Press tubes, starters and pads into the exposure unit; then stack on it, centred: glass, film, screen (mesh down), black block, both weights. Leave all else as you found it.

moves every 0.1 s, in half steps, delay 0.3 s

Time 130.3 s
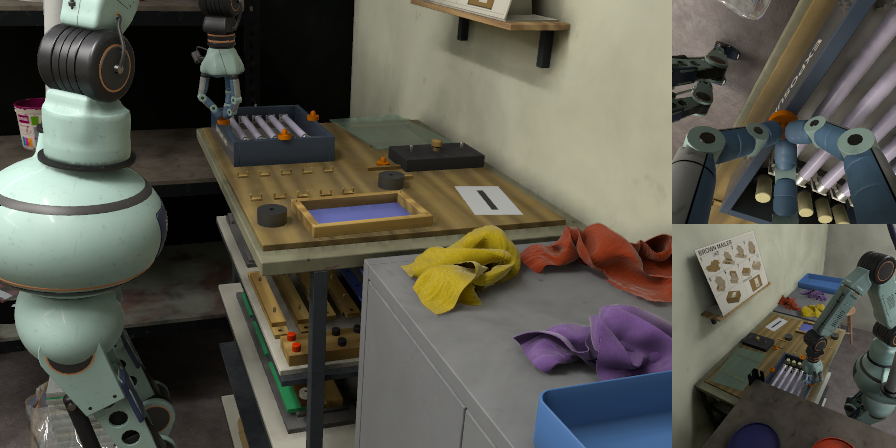C521 R441600670501600501595499531003t500490643i509505643m493506643e421474613

R530474490
R559472484t500499501i502501501m496502501
R585486475t500496502i504503502m494502502
R598502471500498500500t500495503i505503502m494503502
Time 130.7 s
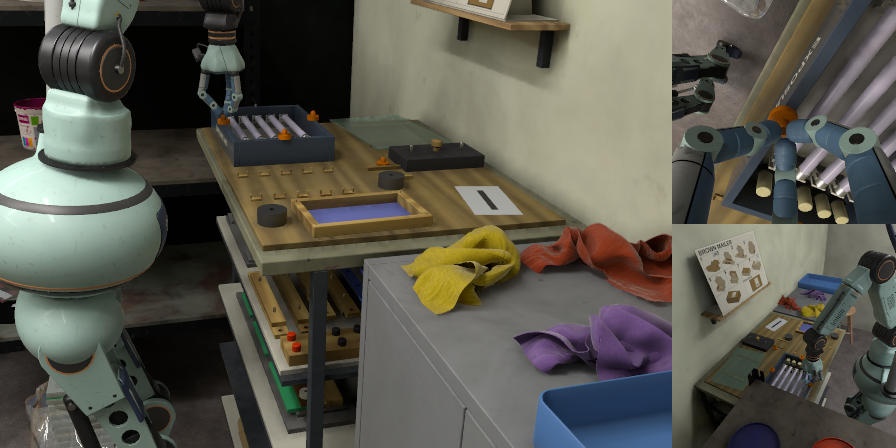C521 R442597669501600500595499531005t500489643i510505643m492506643e420474612

R604508470t500495503i504503502m495502502
R607508469i503502502
R605508468498498499500t500498501m498501501
R604508470
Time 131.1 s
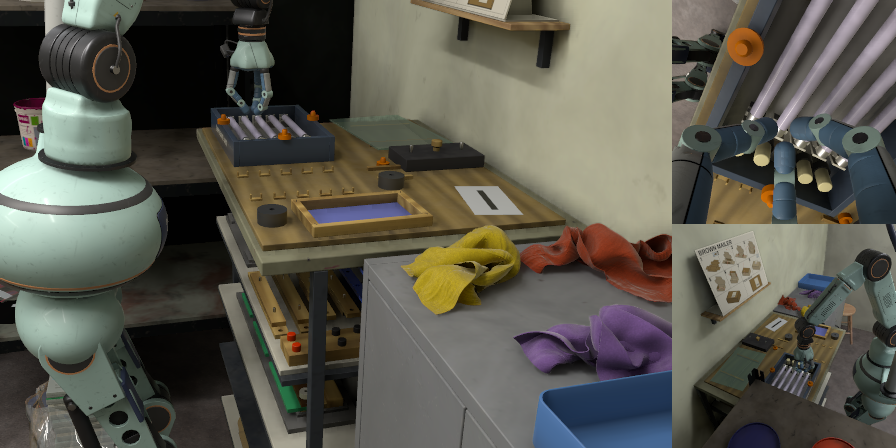C521 R461595664500600500595500531014t500485645i513508645m487508645e426474609

R604508470t500499500i501500500
R603508471500498500500
R602508468m499500500
R604508470
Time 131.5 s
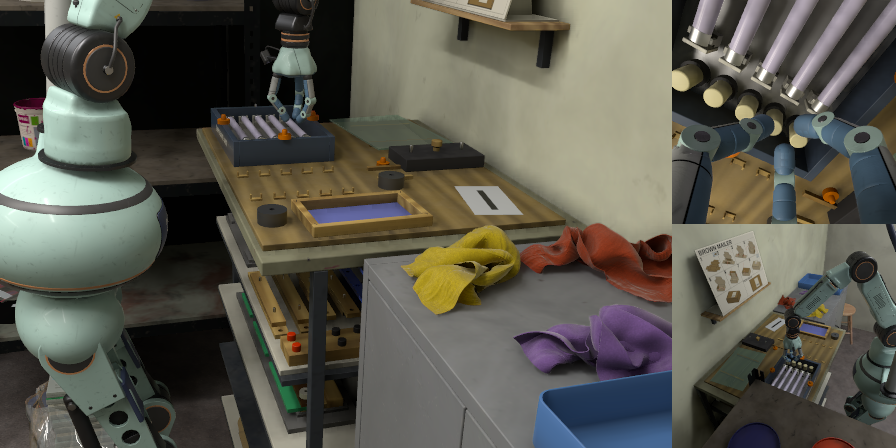C521 R484597657500600500595500532020t500482646i515509647m485509646e436478609

R604508470500498497500
R604510470
R604510470
R596514471
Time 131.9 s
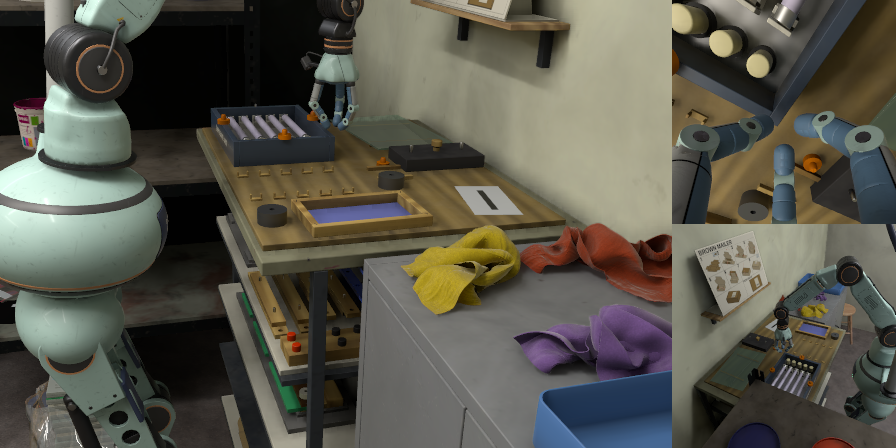C521 R507598650499600500594501533021t500482646i516509647m484509646e448485608

R566526481501498498500
R534534490
R511522498
hold
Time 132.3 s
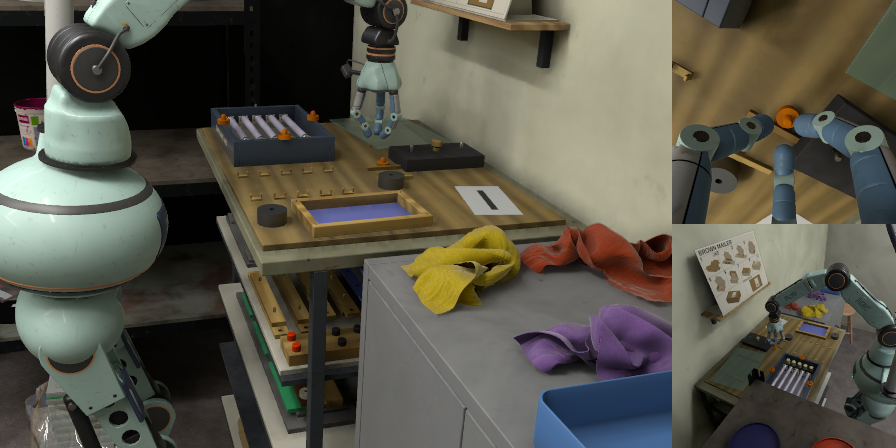C521 R528601644500600500594500534021t500482646i516509647m484509646e461495607

R498500499
hold
R500504500
R500518500
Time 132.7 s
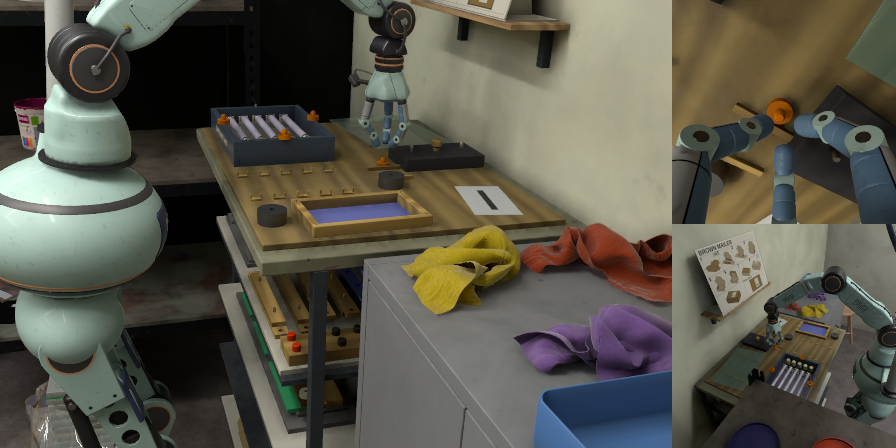C521 R531605644500600501594500535021t500482646i516509647m484509646e464499608

R498534499497500500500
R498542499
R500538500
R500522500
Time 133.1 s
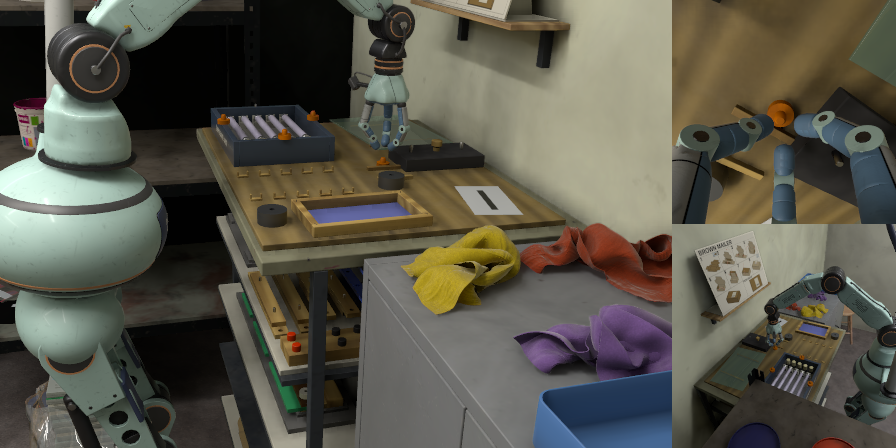C521 R531607643500600500594500535021t500482646i516509647m484509646e465499608

R500508500
hold
hold
Rt500505500i496498500m504498500
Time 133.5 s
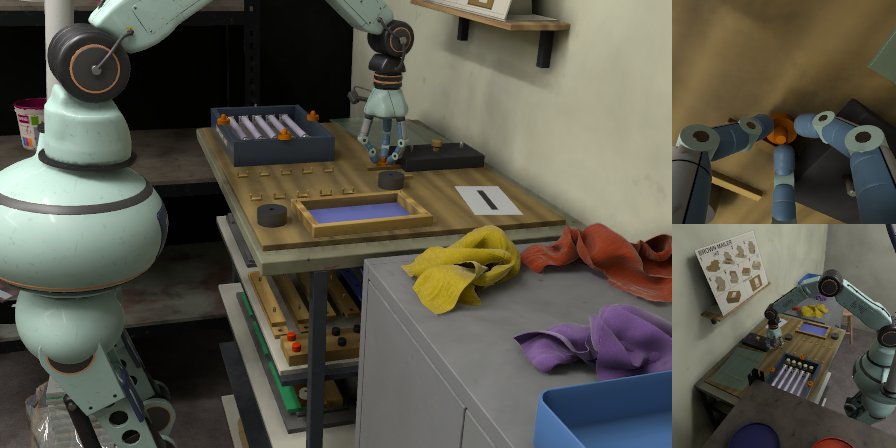C521 R531614643500600499594500535021t500482646i516509647m484509646e467503609

hold
Ri496498500
Rt500505500i495497500m504497500
Rt500501500m500499500
Ri495497500
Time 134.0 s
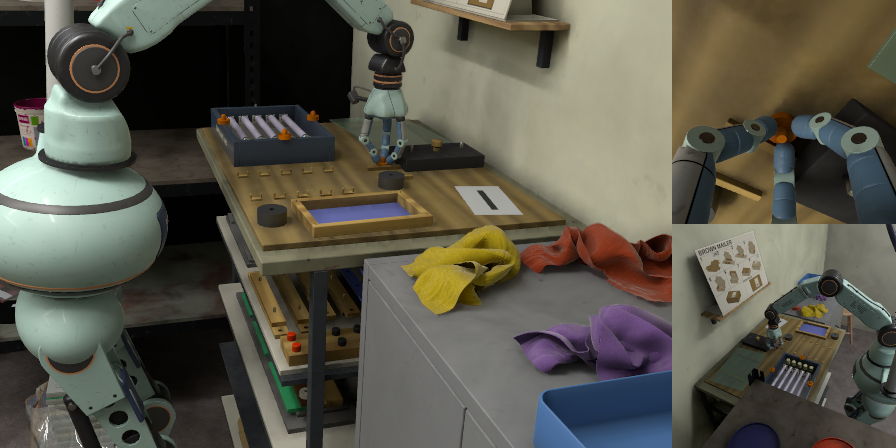C521 R531614643500600499594500535014t500486647i513508647m486508647e467503609

Rt500505497i494497496m507496496
Rt500510495i488493492m513492493
Rt500514493i484491488m519490489
Rt500512494i485491490m517490490
R500490500t500514493i483491489m518489489
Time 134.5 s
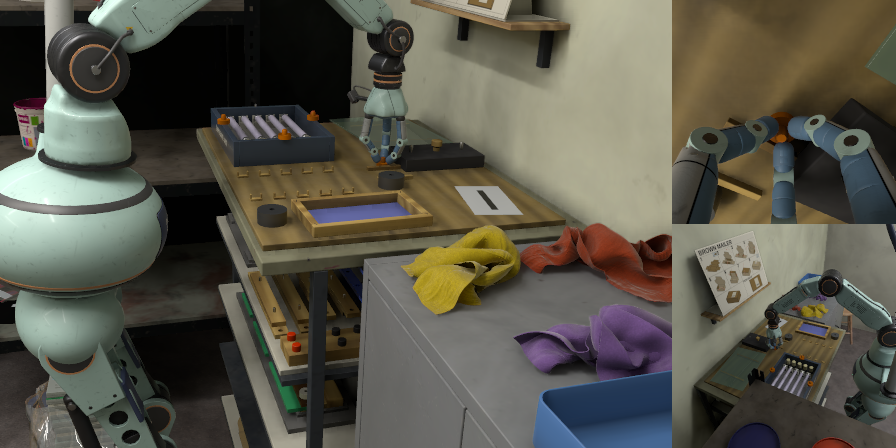C521 R531613643500600499594500535012t500486647i511506648m486508647e467503609

R500468500
R489448512
R468438531500494500500
R446444550500490500500
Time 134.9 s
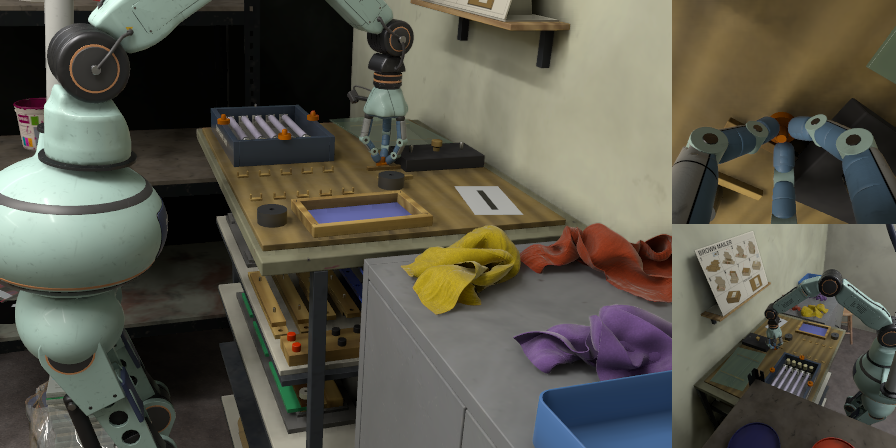C521 R531613643500600499594500535012t500487647i511506647m486508647e467503609

R431464564500488500500
R424476573499486502500
R423480575500484503500
R420480575502484501500
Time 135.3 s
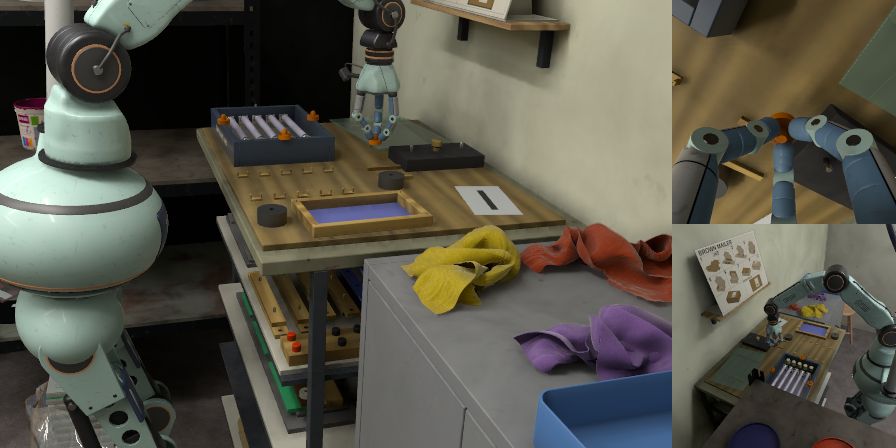C521 R524601649500600499592500538012t500487647i511507647m486508647e460495610

R421480574500486500500
R422480572500486500500
R424480573502486501500
R423478575502486501500
